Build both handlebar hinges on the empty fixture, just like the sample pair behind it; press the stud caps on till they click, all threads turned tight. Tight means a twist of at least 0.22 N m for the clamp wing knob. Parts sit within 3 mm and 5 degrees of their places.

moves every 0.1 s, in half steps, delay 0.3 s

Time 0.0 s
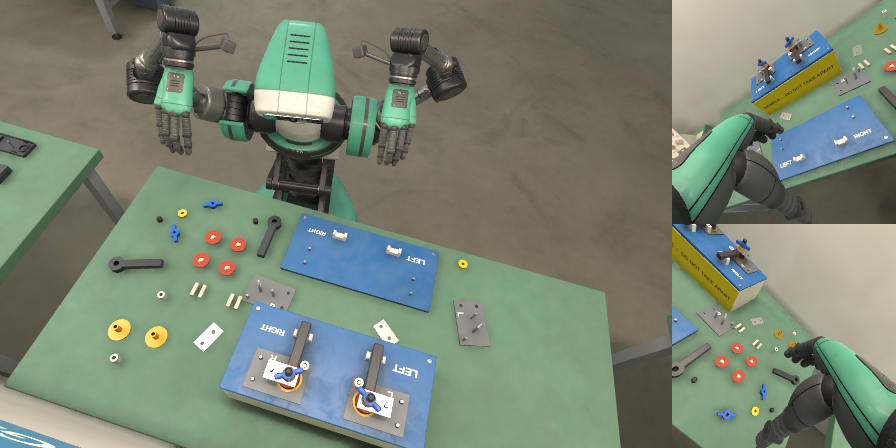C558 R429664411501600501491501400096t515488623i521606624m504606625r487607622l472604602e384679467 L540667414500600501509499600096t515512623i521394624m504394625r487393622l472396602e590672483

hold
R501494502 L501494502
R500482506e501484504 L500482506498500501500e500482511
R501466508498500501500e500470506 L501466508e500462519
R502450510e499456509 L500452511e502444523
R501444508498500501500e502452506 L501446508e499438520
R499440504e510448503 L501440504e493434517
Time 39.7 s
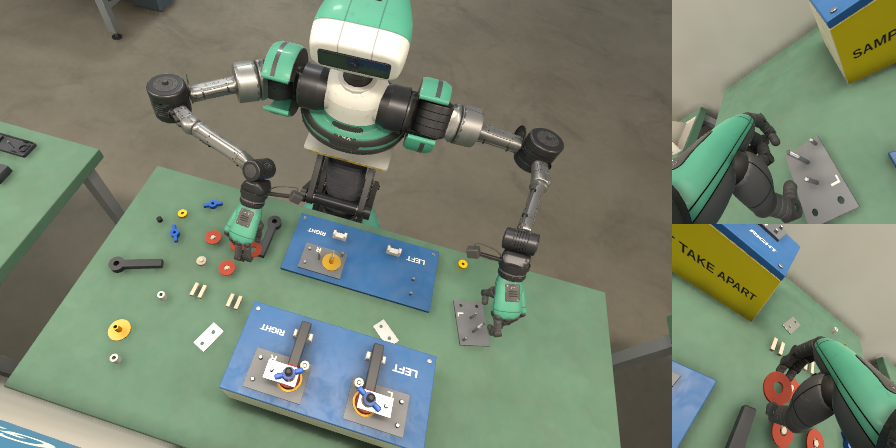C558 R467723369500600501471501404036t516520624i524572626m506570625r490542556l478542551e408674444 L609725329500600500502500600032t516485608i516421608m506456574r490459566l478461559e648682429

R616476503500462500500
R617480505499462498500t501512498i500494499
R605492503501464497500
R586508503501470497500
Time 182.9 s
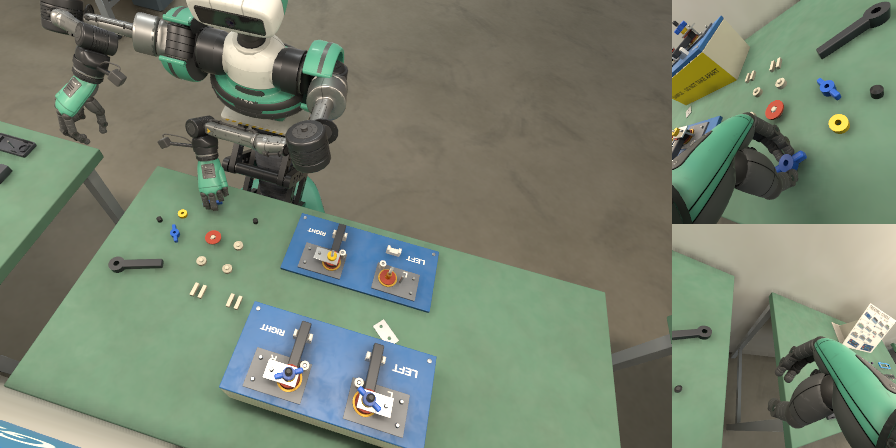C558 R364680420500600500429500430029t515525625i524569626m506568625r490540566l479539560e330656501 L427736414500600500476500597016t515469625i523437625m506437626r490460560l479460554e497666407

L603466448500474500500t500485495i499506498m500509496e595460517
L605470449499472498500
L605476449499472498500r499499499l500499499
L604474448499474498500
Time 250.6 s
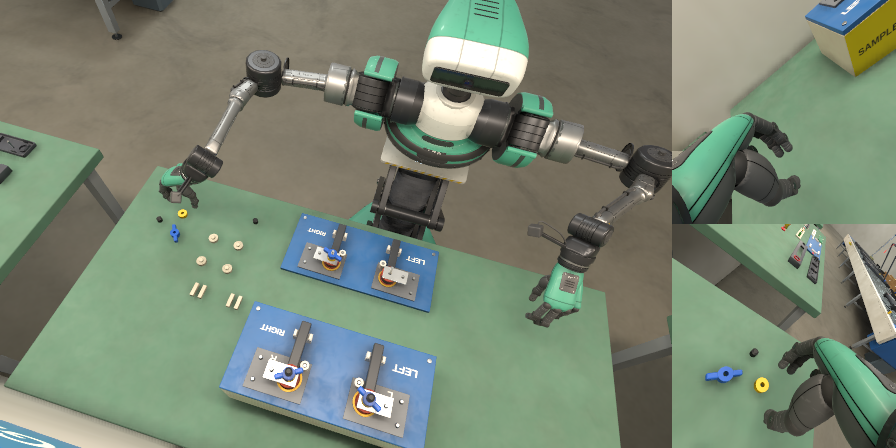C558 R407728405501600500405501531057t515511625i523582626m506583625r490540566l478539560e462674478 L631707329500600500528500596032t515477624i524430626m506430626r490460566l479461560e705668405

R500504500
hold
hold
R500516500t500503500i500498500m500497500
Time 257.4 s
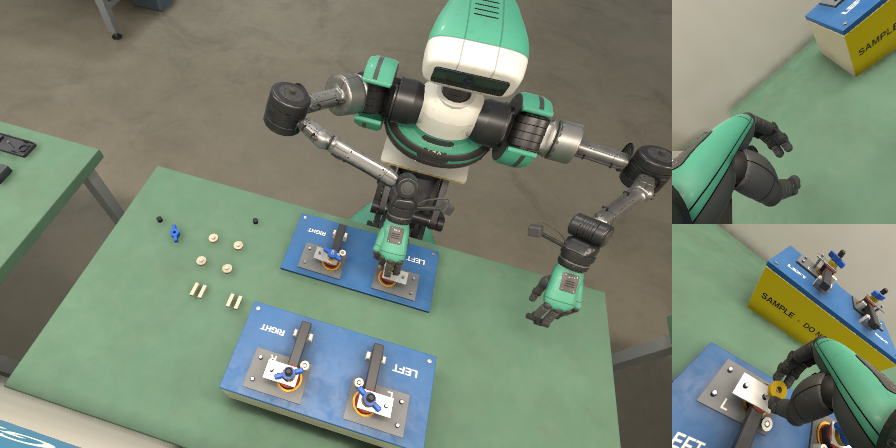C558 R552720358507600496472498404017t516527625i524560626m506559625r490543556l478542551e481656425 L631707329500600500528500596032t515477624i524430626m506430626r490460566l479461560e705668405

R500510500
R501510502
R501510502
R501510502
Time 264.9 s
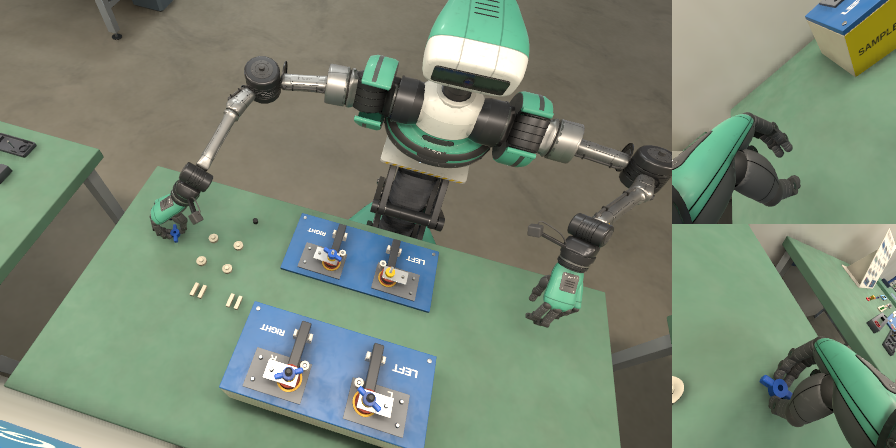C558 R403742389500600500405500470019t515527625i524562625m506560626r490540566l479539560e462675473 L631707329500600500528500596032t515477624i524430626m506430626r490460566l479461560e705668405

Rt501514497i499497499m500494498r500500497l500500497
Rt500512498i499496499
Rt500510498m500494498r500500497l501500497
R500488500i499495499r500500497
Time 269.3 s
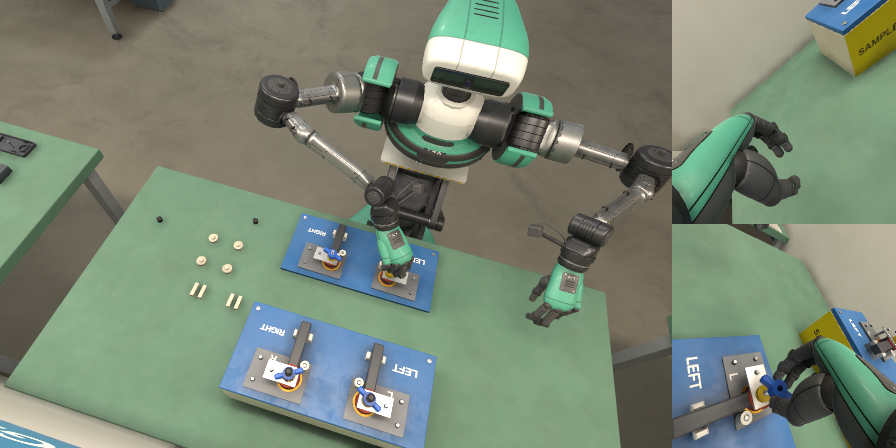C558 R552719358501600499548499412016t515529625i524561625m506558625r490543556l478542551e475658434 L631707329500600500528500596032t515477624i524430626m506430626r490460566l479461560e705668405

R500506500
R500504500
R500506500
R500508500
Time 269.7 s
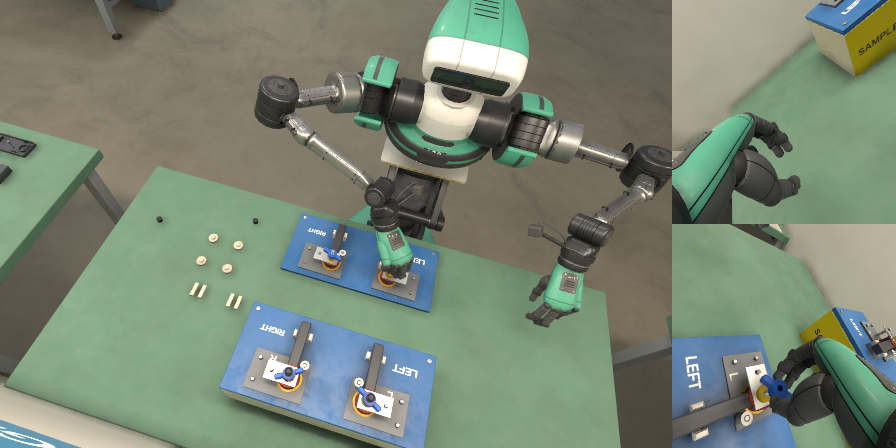C558 R552720358501600499548499412016t515529625i524561625m506558625r490543556l478542551e475659433 L631707329500600500528500596032t515477624i524430626m506430626r490460566l479461560e705668405

R500510500
R500508500
R500508500
R500510500
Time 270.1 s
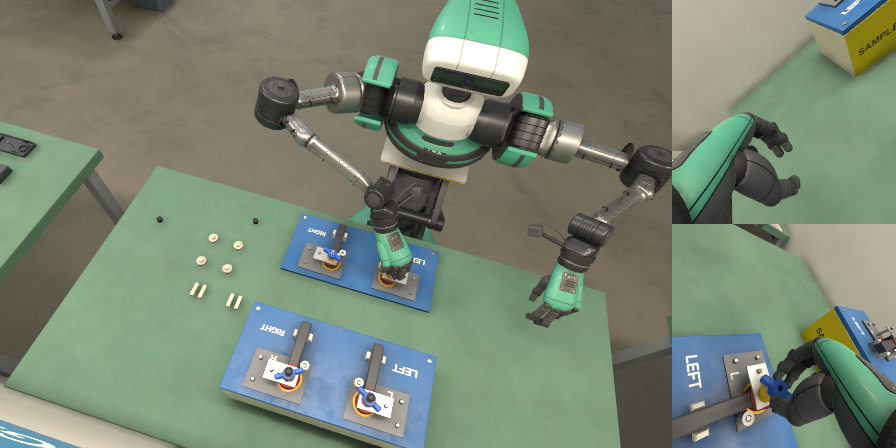C558 R552722358501600499548499413016t515529625i524561625m506558625r490543556l478542551e475660433 L631707329500600500528500596032t515477624i524430626m506430626r490460566l479461560e705668405

R500510500
R500508500
R500506500
R500506500500504500500
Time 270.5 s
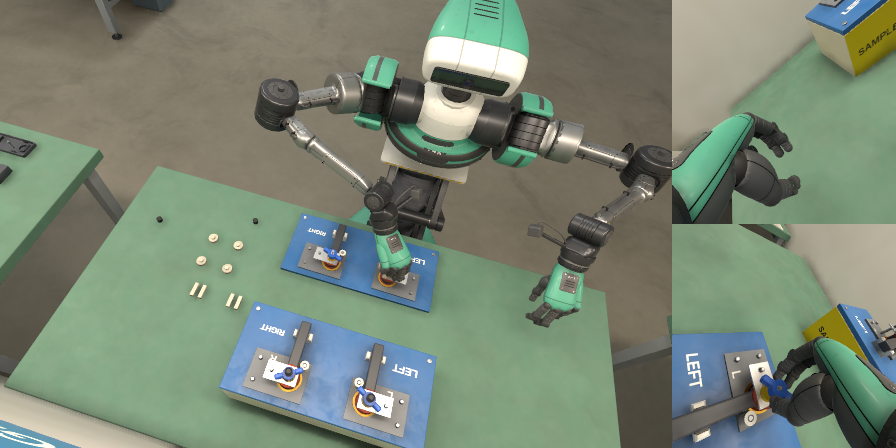C558 R552724358501600499548499412016t515529625i524561625m506558625r490543556l478542551e475660433 L631707329500600500528500596032t515477624i524430626m506430626r490460566l479461560e705668405

R500502500499530498500
R500502500499556498500t500511497i499497499
R500502500500570500500t501512497i499496499e524482472
R500502500500572500500t502514496i499495498m500493497
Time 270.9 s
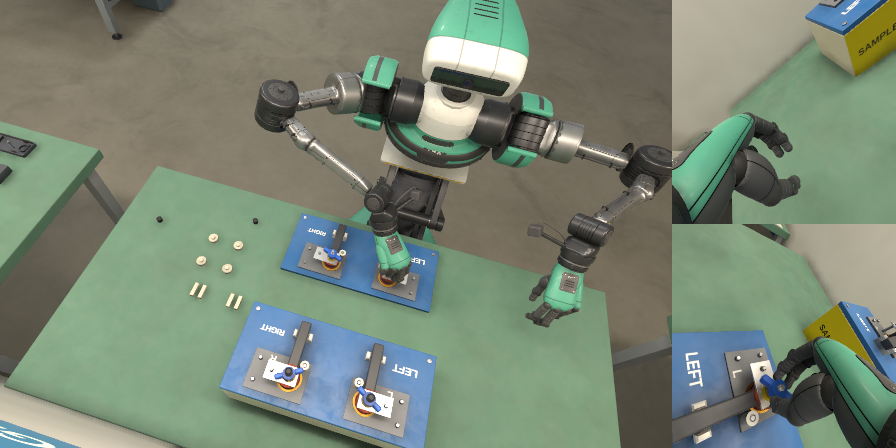C558 R552725358501600499541499409016t514529625i524561625m506558625r490543556l478542551e475660432 L631707329500600500528500596032t515477624i524430626m506430626r490460566l479461560e705668405

R500502500500572500500t503514496
R500502500500568500500
R502500499500544500500
R502500499500518500500
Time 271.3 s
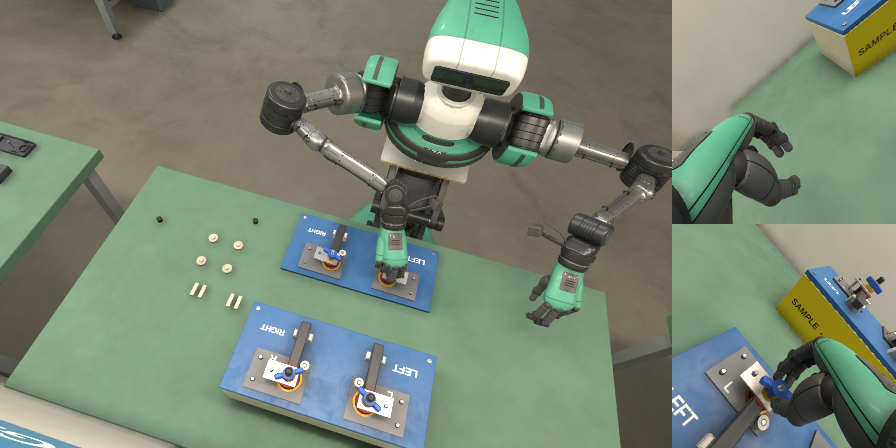C558 R552725358501600499492499400015t513529624i524560625m506558625r490543556l478542551e481658426 L631707329500600500528500596032t515477624i524430626m506430626r490460566l479461560e705667405

R500500500500496500500
hold
hold
hold
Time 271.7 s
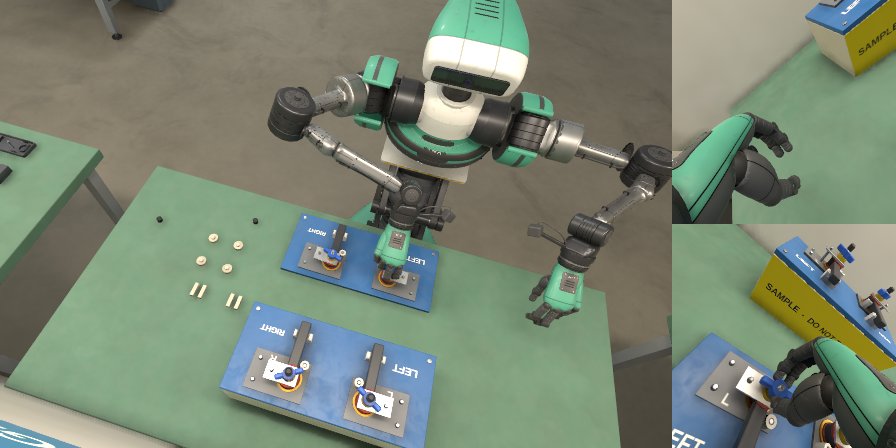C558 R552725358501600498474499403015t514529624i524560625m506558625r490543556l478542551e484657422 L631707329500600500528500596032t515477624i524430626m506430626r490460566l479461560e705667405

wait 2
R501500497503500501500t502510498i499496499m500495498
R501502496504498501500t501503500i500499500m500498500
R504504494506484500500t500499500i500501500m500501500
R507504495506468500500i500502500m500502500
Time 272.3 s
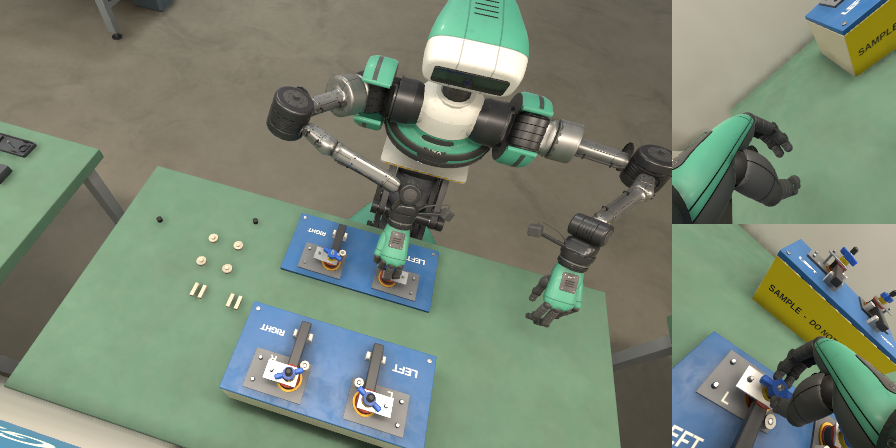C558 R552725358501600499476499403015t514529624i524560625m506558625r490543556l478542551e484657422 L631707329500600500528500596032t515477624i524430626m506430626r490460566l479461560e705667405

R509504497506460500500t500499499i500503500m500503500
R510504498506458500500t501499500i500503500m500503500
R512504498506458500500t501496500i500506500m500509500r500499502l500499501
R512504498506458500500t502490500i500512501m500515500l500498504
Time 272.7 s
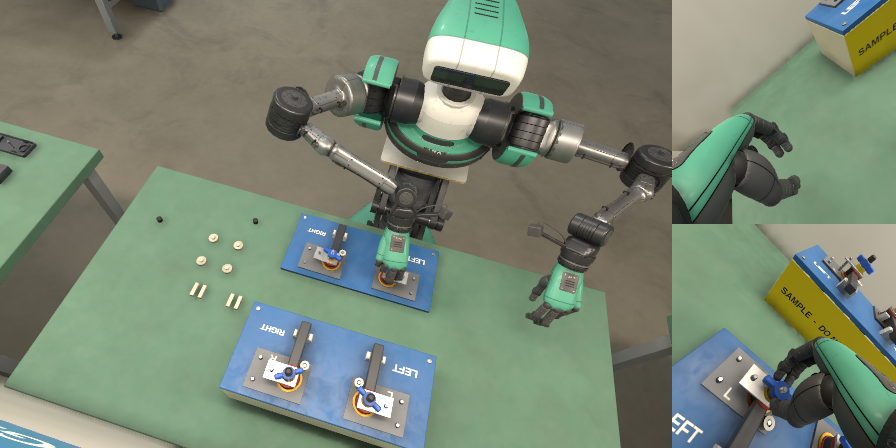C558 R553726358500600504494504400021t513525625i524562625m506561625r490543556l478542551e482658424 L631707329500600500528500596032t515477624i524430626m506430626r490460566l479461560e705667405

R514502497507458502500t501487499i500514500m500515500r500498506l501497504
R514502497507460502500t501492499i500510500r500499504l501499505
R514502497507458502500t500498500
R513504500504460501500r500500502l500500503
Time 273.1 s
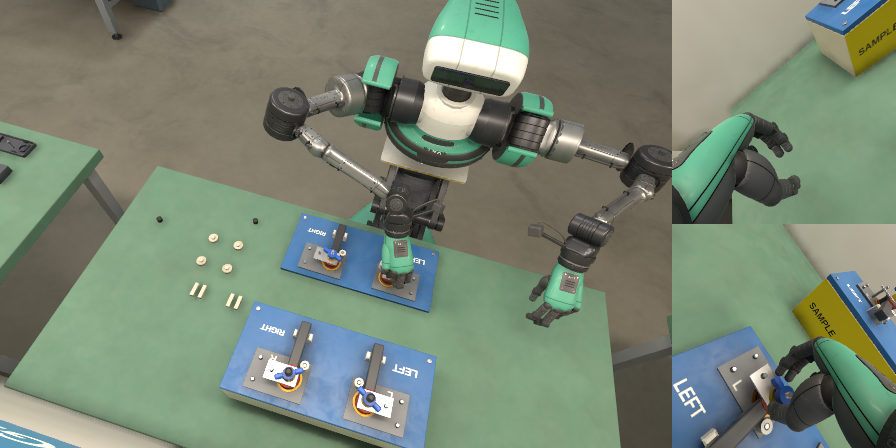C558 R556726357498600509524509403044t515516624i524574625m506575625r490541559l478540554e481660424 L631707329500600500528500596032t515477624i524430626m506430626r490460566l479461560e705667405

R507502502503476501500
R503500501r500500502
Rr500500502l501500501
Rr500500502l501500501
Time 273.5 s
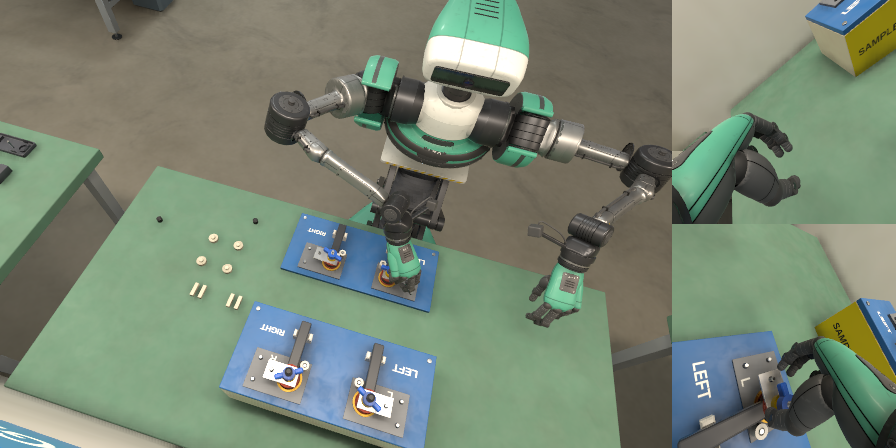C558 R558727357494599511548512413050t515514624i524579625m506579625r490541563l478539558e481662423 L631707329500600500528500596032t515477624i524430626m506430626r490460566l479461560e705667405

R503500497l501500501
R520500484i500501500e517494483
R535500468e537494466
R525500453e537500466
R500500447e525506476
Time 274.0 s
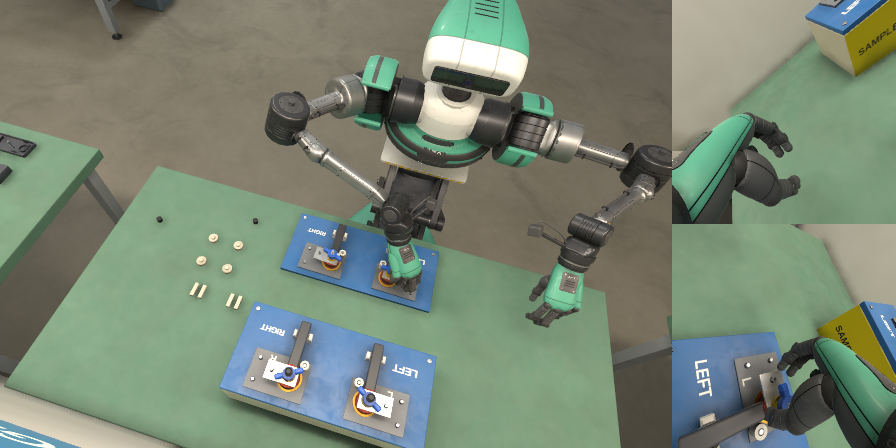C558 R558727356494599511548513413050t515514624i524579625m506579625r490541565l479539559e483661422 L631707329500600500528500596032t515477624i524430626m506430626r490460566l479461560e705667405

R471498455500500500500
R452500473t499503500
R442500499
R447500525t497501499
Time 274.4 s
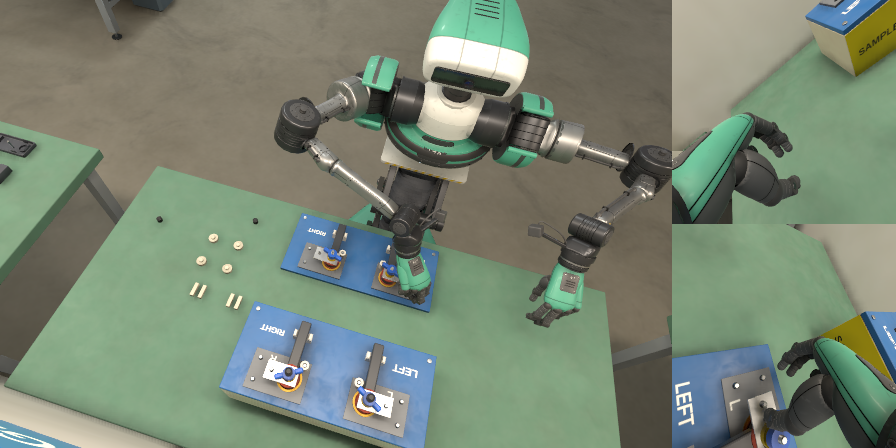C558 R562727347494599512548513413052t516512625i524579625m506579625r490541565l479539559e488662417 L631707329500600500528500596032t515477624i524430626m506430626r490460566l479461560e705667405

R470500547
R495498557t497497500
R525498551
R544500535t500495501
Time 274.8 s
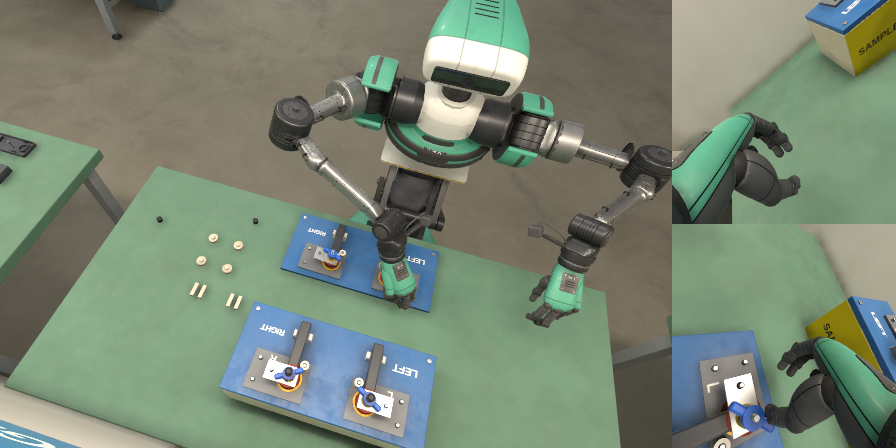C558 R551727348494599512548513413046t515518624i524579625m506579625r490541565l479539559e481663423 L631708329500600500528500596032t515477624i524430626m506430626r490460566l479461560e705667405

R556500508t502496500
R555500480t504498500
R538500457t505501500e540496462
R513498447t505504500
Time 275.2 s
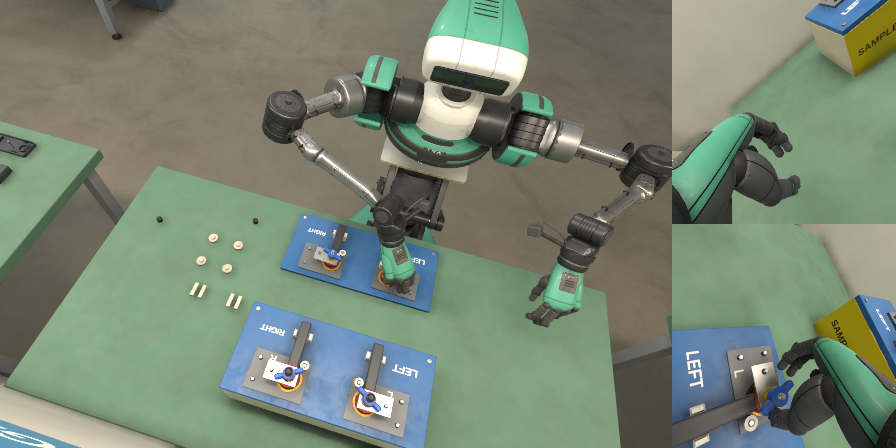C558 R556727357494599511548513413051t511513624i524579625m506579625r490541565l479539559e482662423 L630707329500600500528500596032t515477624i524430626m506430626r490460566l479461560e705667405

R482498449t503505500
R459500462t501506500
R445500488t498505500
R445500513t497504500
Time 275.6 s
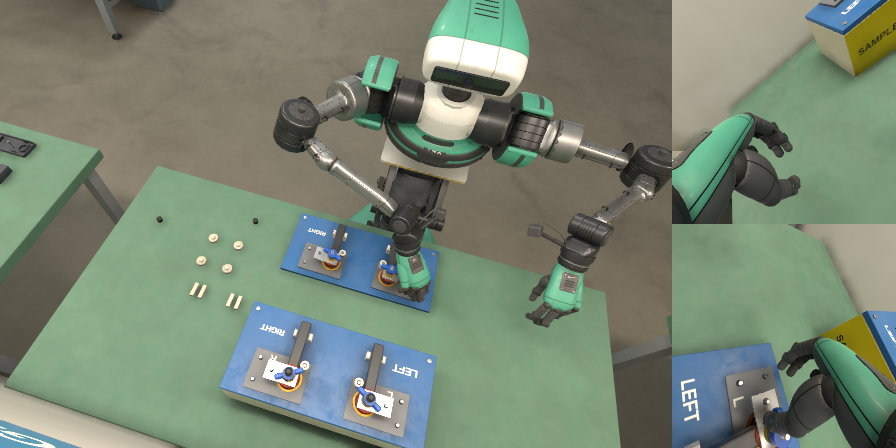C558 R562727348494599512548514413054t517510624i524579625m506579625r490541565l479539559e488662417 L631707329500600500528500596032t515477624i524430626m506430626r490460566l479461560e705668405

R460500538t496501500
R483500553t496499500
R511500555t497496501
R537498544t499495501
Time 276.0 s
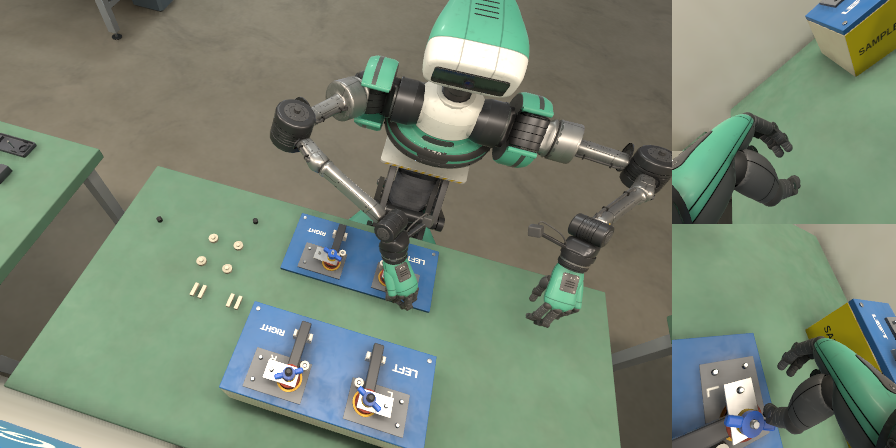C558 R552727347494599512548513413046t517518624i524579625m506579625r490541565l479539559e482663422 L631707329500600500528500596032t515477624i524430626m506430626r490460566l479461560e705668405

R554498519t501495501e522486479
R557500492t503497500e535488466
R545500467t504499500
R524500449t505502500
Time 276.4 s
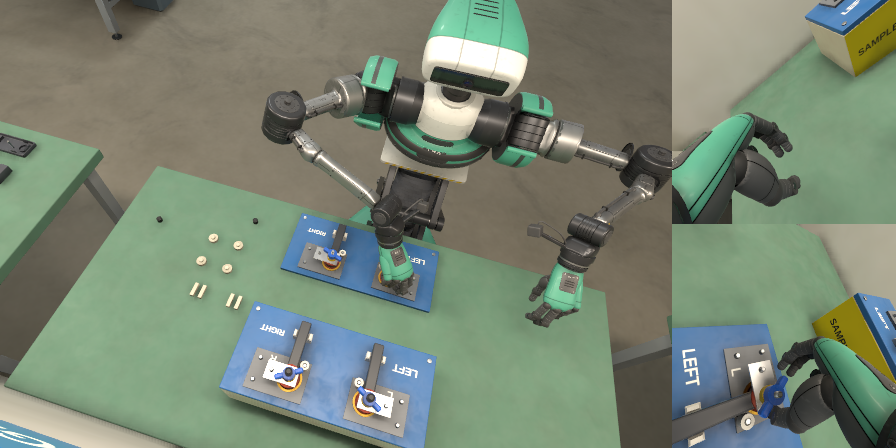C558 R555727357494599511548513413049t511515625i524579625m506579625r490541565l479539559e481662423 L630707329500600500528500596032t515477624i524430626m506430626r490460566l479461560e705668405

R495498444t503504500
R469498454499500498500t501506500
R449498478
R442500504t498504499
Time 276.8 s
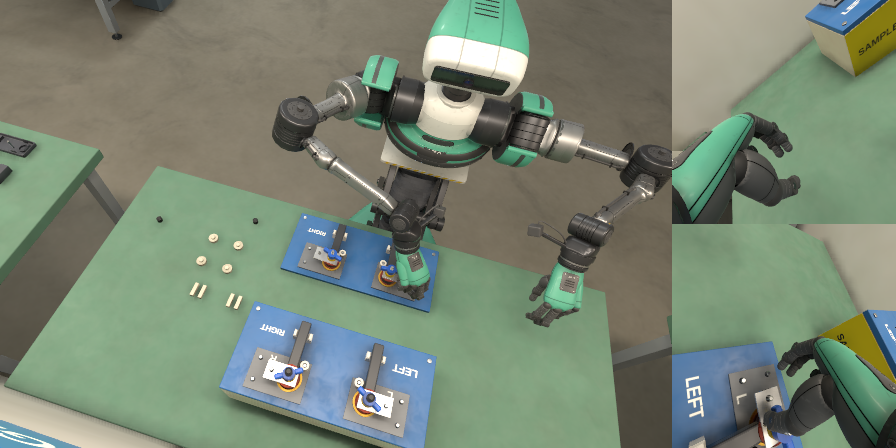C558 R563727349494599512548514413055t516510625i524579625m506579625r490541565l479539559e488662417 L631707329500600500527500596032t515477624i524430626m506430626r490460566l479461560e705667405

R453500530t497502499
R471500549t496500499
R501500555t496497500
R527500550t498495500e495484510
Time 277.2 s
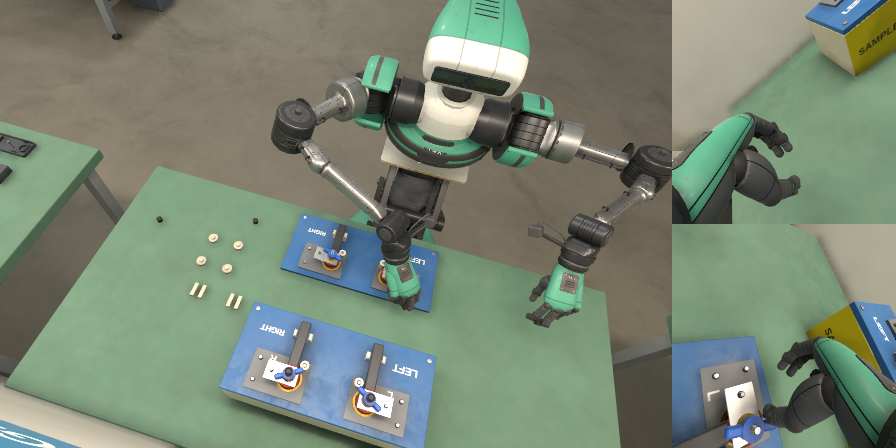C558 R553727346495599512548513413046t518518624i524579625m506579625r490541565l479539559e482664422 L631707329500600500528500596032t515477624i524430626m506430626r490460566l479461560e705667405

R547500530t500494501e518486485
R557498505t503495501e532488470
R551500477t504497501e539498460
R537500455t505501500
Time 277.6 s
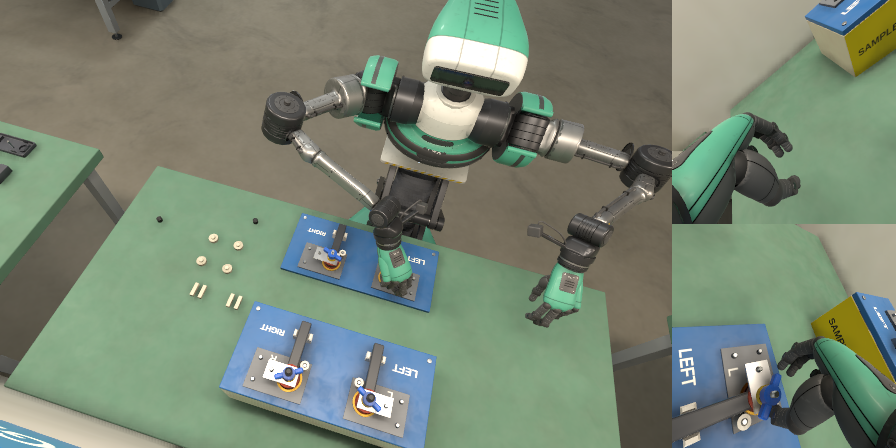C558 R554727356494599511548513413048t511517623i524579625m506579625r490541565l479539559e480662424 L630707329500600500528500596032t515477624i524430626m506430626r490460566l479461560e705667405

R508498444t504503500
R479498448t502505500
R456498467t500506500
R443500491t499506500
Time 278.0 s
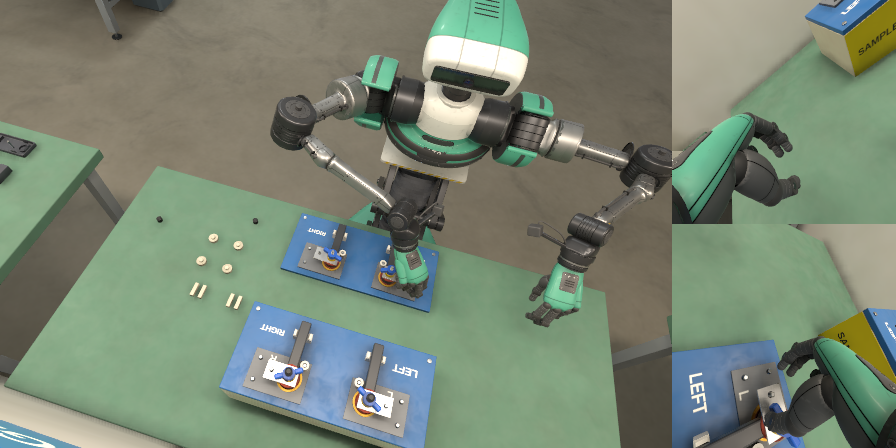C558 R563727351494599512548513413055t516509624i524579625m506579625r490541565l479539559e488662417 L631707329500600500528500596032t515477624i524430626m506430626r490460566l479461560e705667405

R447500519t497503500
R462500541t496500500
R488500555t496498500
R509500554t497496500
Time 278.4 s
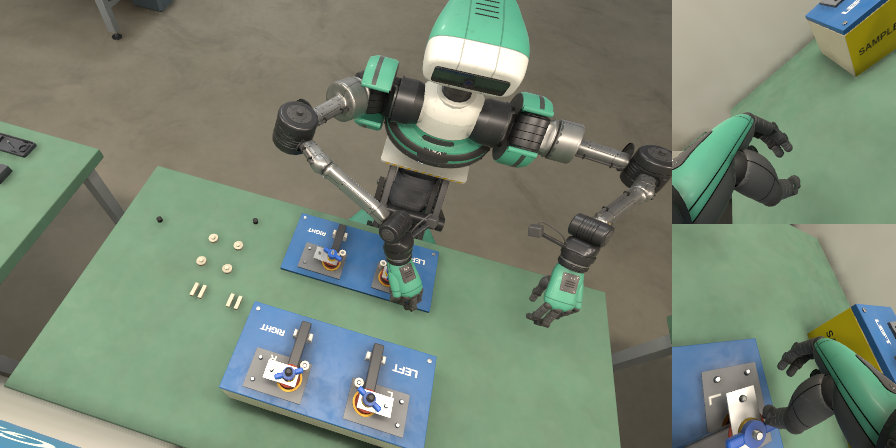C558 R554727345495599512548513413047t519517624i524579625m506579625r490541565l479539559e483664421 L631707329500600500528500596032t515477624i524430626m506430626r490460566l479461560e705667405

R515500535t499495500
Rt501495500
Rt503496500
hold
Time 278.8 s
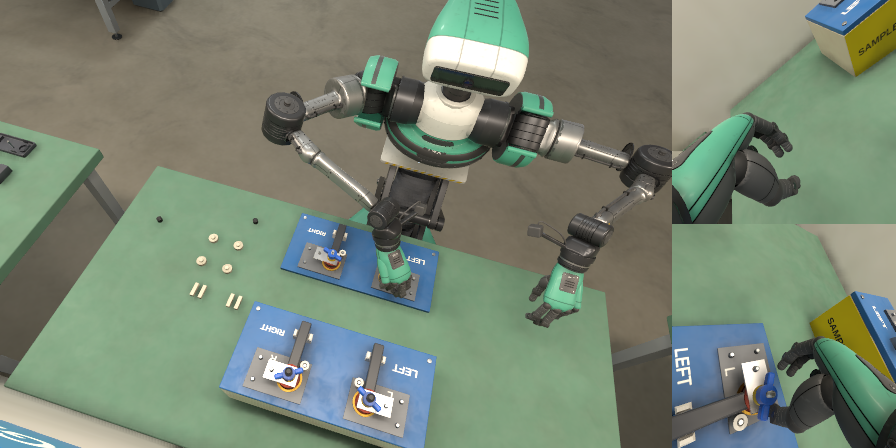C558 R552727355495599511548513413047t512518624i524579625m506579625r490541565l479539559e479663426 L631707329500600500528500596032t515477624i524430626m506430626r490460566l479461560e705667405

R505498502t504498500
R525498504t504498501e516488486
R544498503
R537498502
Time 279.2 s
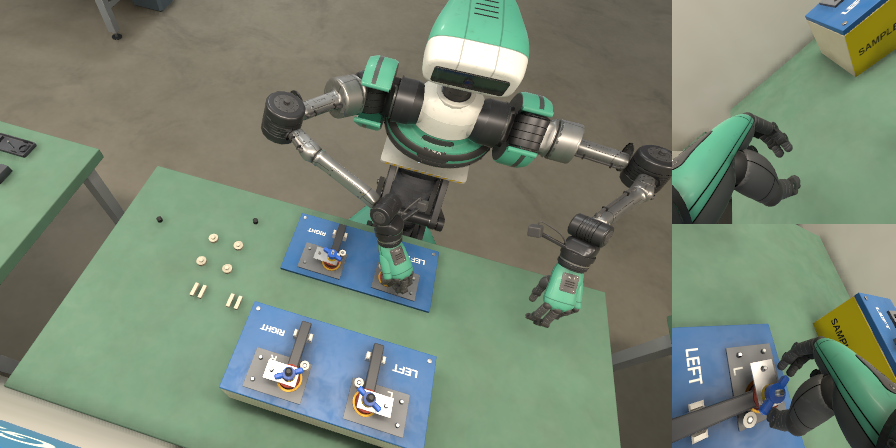C558 R553727356494599512548513413050t513514624i524579625m506579625r490541565l479539559e479663426 L631707329500600500528500596032t515477624i524430626m506430626r490460566l479461560e705667405

R513500500t504502500
R484498504492500496500t504504500
R470494511487500492500t503505500
R465494515484500491500t501504500
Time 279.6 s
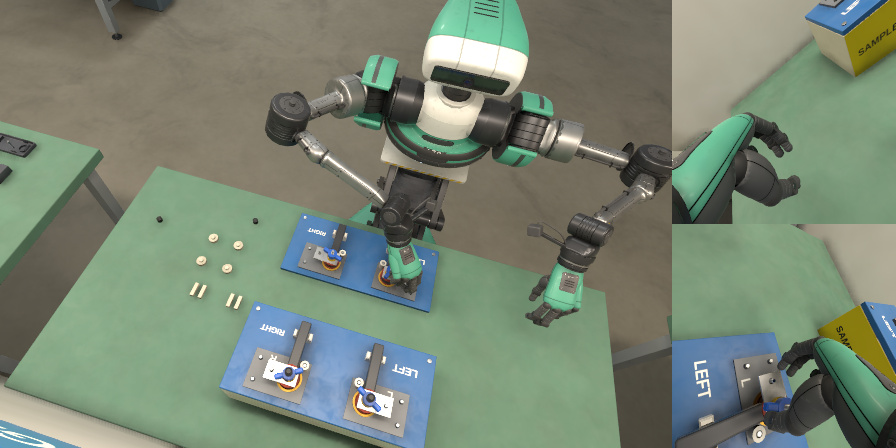C558 R559727356494599512548513413055t514510625i524579625m506579625r490541565l479539559e482661422 L631707329500600500528500596032t515477624i524430626m506430626r490460566l479461560e705667405

R471496515487500492500t498502499
R484498508
Rt498500500
hold
